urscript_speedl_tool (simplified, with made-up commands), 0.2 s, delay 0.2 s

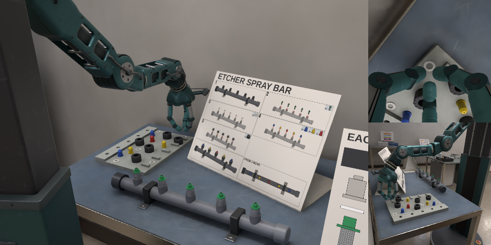R -33 502 1230, 2 100 0, -35 1 -94, 12, tips 0 -14 153, 12 7 153, -13 7 153. Base. Camera 556, -2 37 93, 100 6 0

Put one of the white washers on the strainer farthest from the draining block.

speedl(in_tool([-0.003, -0.001, 0.053, 0.00, 0.00, 0.00]), a=5)
rq_move(235)
set_thumb([0.000, 0.000, 0.000])
set_index([0.000, 0.000, 0.000])
set_middle([0.000, 0.000, 0.000])
set_base([0.000, 0.000, 0.00])
